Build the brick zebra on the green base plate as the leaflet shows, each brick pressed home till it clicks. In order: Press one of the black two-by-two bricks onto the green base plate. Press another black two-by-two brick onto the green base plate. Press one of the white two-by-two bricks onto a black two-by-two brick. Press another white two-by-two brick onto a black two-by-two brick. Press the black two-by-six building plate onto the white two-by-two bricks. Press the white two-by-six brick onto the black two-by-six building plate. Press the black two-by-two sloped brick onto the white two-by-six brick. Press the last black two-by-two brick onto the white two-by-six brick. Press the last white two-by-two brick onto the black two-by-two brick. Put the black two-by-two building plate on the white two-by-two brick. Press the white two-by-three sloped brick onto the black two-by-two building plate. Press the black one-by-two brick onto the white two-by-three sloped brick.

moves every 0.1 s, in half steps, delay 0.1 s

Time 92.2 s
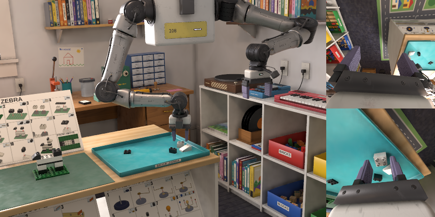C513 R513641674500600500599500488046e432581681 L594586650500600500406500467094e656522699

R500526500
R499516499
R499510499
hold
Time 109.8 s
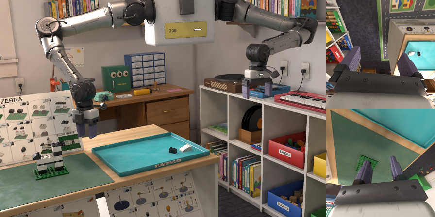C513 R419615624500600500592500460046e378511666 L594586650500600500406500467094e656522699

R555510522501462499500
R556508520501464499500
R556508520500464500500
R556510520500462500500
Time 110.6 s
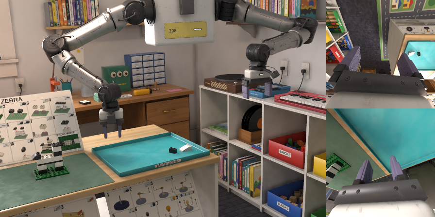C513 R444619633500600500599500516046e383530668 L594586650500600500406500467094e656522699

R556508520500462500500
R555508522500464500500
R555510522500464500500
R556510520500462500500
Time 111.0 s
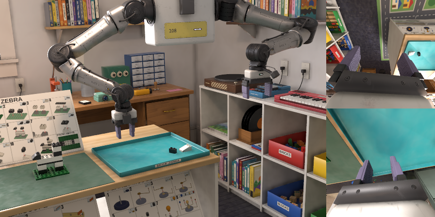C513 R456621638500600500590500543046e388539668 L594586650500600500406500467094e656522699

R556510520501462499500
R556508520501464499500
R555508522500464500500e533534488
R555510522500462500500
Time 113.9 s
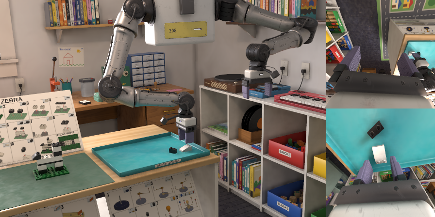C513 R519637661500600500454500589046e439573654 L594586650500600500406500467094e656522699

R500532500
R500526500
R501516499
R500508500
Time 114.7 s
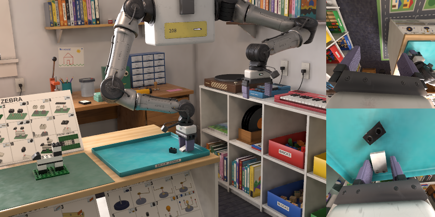C513 R519645661500600500452500588046e441575656 L594586650500600500406500467094e656522699

R500500500500500500460
hold
R500500500500500500460
R500500500500500500465
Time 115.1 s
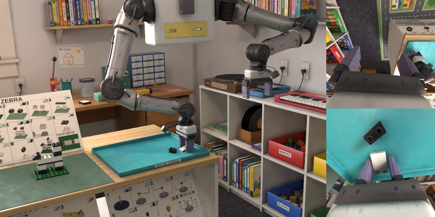C513 R519645661500600500452500588035e441575656 L594586650500600500406500467094e656522699

hold
hold
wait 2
R500492500
R500482500
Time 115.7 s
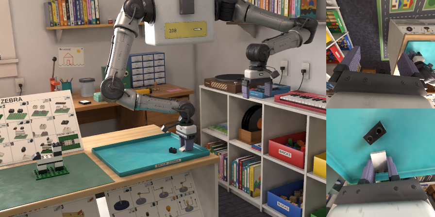C513 R519645661500600500452500588031e441575656 L594586650500600500406500467094e656522699

R494468497500502500500
R486460494500506500500
R472458488500520500500
R461462486500532500500
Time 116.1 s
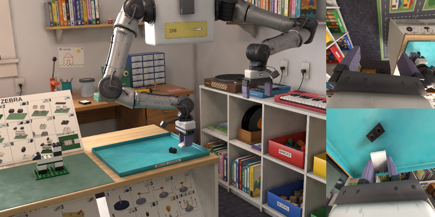C513 R518639661500600500454500589031e438573655 L594586650500600500406500467094e656522699

R452468483500538500500e448482501
R448474481500538500500
R445480478501538501500
R444482480501538501500
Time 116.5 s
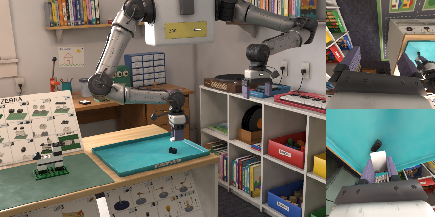C513 R508632657500600500479500598031e427569655 L594586650500600500406500467094e656522699

R444486480500538500500
R444488480500538500500
R442488478500538500500
R442488478500538500500
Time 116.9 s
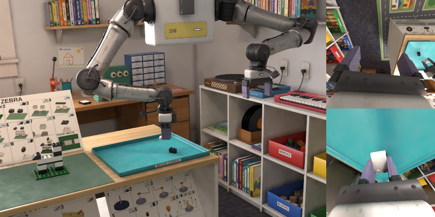C513 R495628653500600500508500600031e416564658 L594586650500600500406500467094e656522699

R444490480500538500500
R444490480500538500500
R442490478500536500500
R442490478500536500500
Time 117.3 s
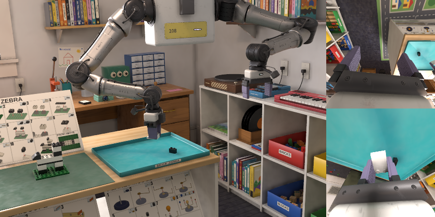C513 R483626648500600500537500593031e405558661 L594586650500600500406500467094e656522699

R442490478500538500500
R442490478500538500500
R442488478500538500500
R442488478499538501500
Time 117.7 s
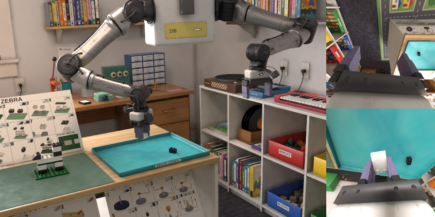C513 R469623642500600500564499577031e394547664 L594586650500600500406500467094e656522699

R444490480500538500500
R444490480500538500500
R442488478500538500500
R442490478500538500500
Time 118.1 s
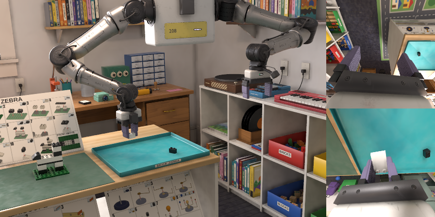C513 R458621638500600500582500558031e389540665 L594586650500600500406500467094e656522699

R442490478500538500500
R442490478500538500500
R442488478501538501500
R442488478501538501500
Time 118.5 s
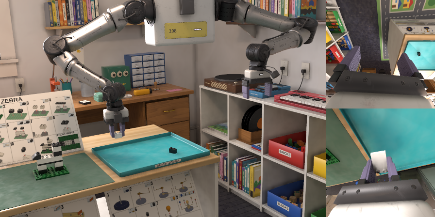C513 R445619634501600500595499532031e383530666 L594586650500600500406500467094e656522699

R442490478500536500500
R444490480500538500500
R444490480500538500500
R444488480500538500500
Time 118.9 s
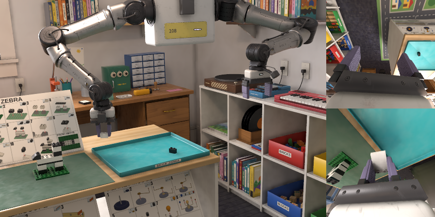C513 R432616629500600501600500503031e380520666 L594586650500600500406500467094e656522699

R442488478499538501500
R442488478499538501500
R442490478500538500500
R442490478500538500500
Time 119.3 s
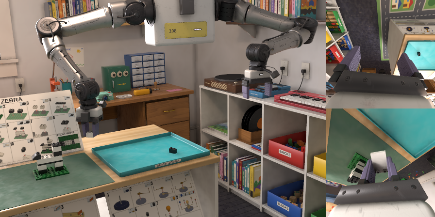C513 R420614624500600500597500474031e378510665 L594586650500600500406500467094e656522699

R442490478500538500500
R444490480500538500500
R444490480500536500500
R442492478500536500500
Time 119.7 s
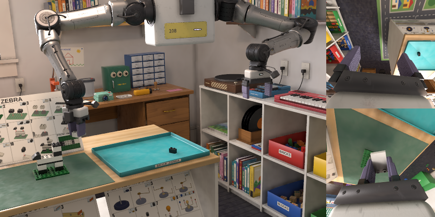C513 R407612620500600500585500447031e377503663 L594586650500600500406500467094e656522699

R442496478500538500500
R444500480500538500500
R448506481501538501500
R459512484501538501500
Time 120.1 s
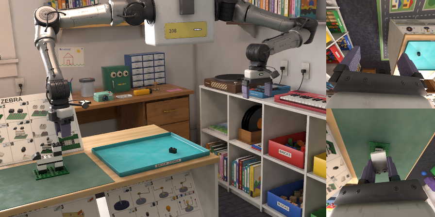C513 R395611615501600500567500425031e377500663 L594586650500600500406500467094e656522699

R476516490499532501500
R490518496499524501500
R499514499500512500500
R500508500
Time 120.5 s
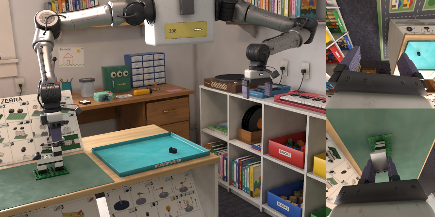C513 R389614613500600501546501411031e377506664 L594586650500600500406500467094e656522699

hold
R500502500500500500500
hold
hold
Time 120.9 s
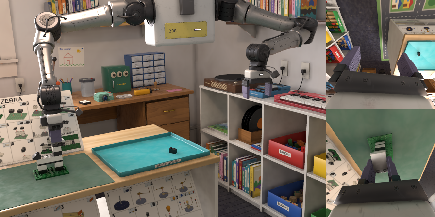C513 R388615613500600500545500411031e377506664 L594586650500600500406500467094e656522699

hold
R501502501
R501506501
R500508500
R499508499
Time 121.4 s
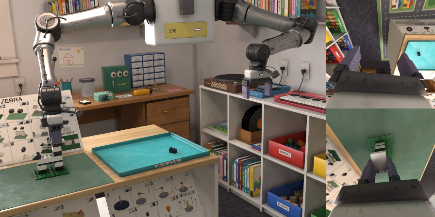C513 R389616613500600501545500411031e377507664 L594586650500600500406500467094e656522699

R500512500
R504520504
hold
hold
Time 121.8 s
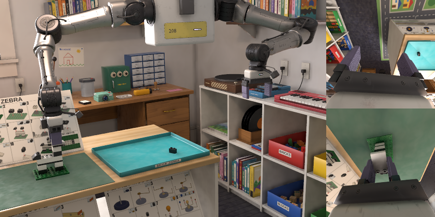C513 R389617612500600500545501411031e378509664 L593586650500600500406500467094e656522699

hold
R503506503
R501502501499500499516
R500500500
R500500500500500500500
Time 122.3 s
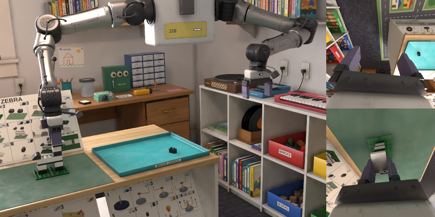C513 R389617612500600500545500411031e378509664 L594586650500600500406500467094e656522699

hold
hold
hold
hold
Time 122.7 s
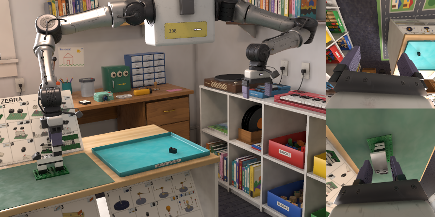C513 R389617612500600500545500411047e378509664 L594586650500600500406500467094e656522699

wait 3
R500486500
R506472503
R525460509500496500500
R551460517500492500500
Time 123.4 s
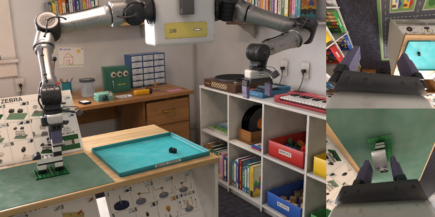C513 R389614613500600500545500411047e377505664 L594586650500600500406500467094e656522699

R578476528500490500500
R593498535501490499500
R600512536501490499500
R602520535500490500500
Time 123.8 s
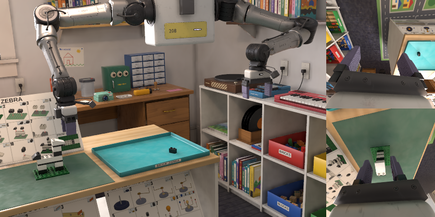C513 R404609618500600500551500414047e377500663 L594586650500600500406500467094e656522699

R600522536500488500500
R600524536500488500500
R599524535500488500500
R600524536500488500500
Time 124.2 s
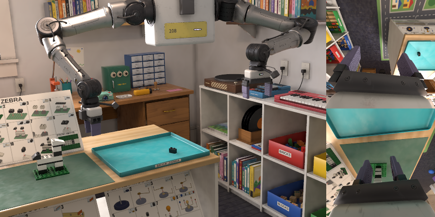C513 R426613626500600500558500419047e378514665 L594586650500600500406500467094e656522699

R599524538500490500500
R599524535499490499500e537588506
R599524535501488499500
R599522535501488499500
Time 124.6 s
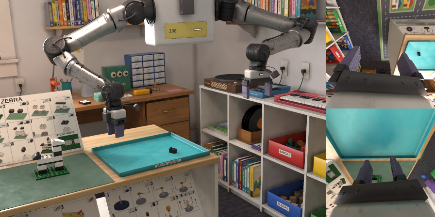C513 R448619634500600500565500424047e384534668 L594586650500600500406500467094e656522699

R600524536500488500500
R600524536500488500500
R600524536500490500500
R597522536500490500500
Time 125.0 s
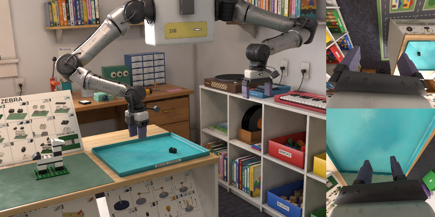C513 R470624642500600500572500430047e397553669 L594586650500600500406500467094e656522699

R597524536500488500500e575564502
R596526535499488499500e578558499
R590524532499488499500
R576524529500488500500
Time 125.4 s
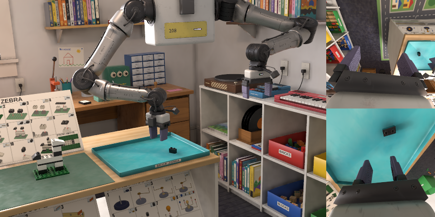C513 R491629650500600500577500437047e413568670 L594586650500600500406500467094e656522699

R552524519500490500500
R527520510500494500500
R508512503
hold
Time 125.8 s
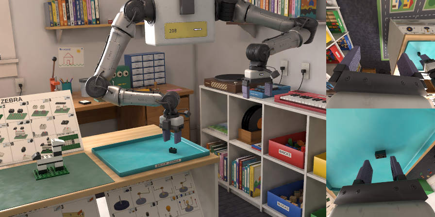C513 R503634654500600500582500442047e424575671 L594586650500600500406500467094e656522699

hold
hold
hold
R499510501501498499500
R497522500
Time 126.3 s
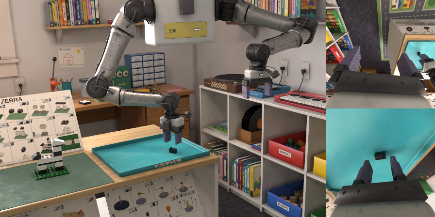C513 R504635654500600500582500443047e425575671 L594586650500600500406500467094e656522699

R497532500
R500536500
R500534500
R500526500
